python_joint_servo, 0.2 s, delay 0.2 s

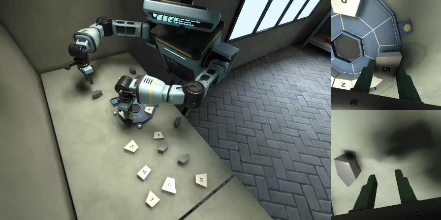R joints 122 51 -94 85 -87 89 -144, 572 -345 75, 0 0 -100, -4 -100 0, 33. L joints 122 12 -95 75 95 -86 1, 565 29 70, 0 -1 -100, 89 47 0, 37. Torso joints 393. Base. Camera 859 489 768, -51 -37 -78, -66 75 8
right.servo_j([2.124, 0.888, -1.646, 1.479, -1.526, 1.547, -2.516])
right.gripper.move(0.033)
left.servo_j([2.121, 0.207, -1.658, 1.309, 1.652, -1.502, 0.011])
left.gripper.move(0.037)
torso.move(0.393)
base.move(0.000, 0.000, 0.000)

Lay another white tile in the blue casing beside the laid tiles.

left.servo_j([2.112, 0.218, -1.661, 1.323, 1.643, -1.495, 0.015])
left.gripper.move(0.000)
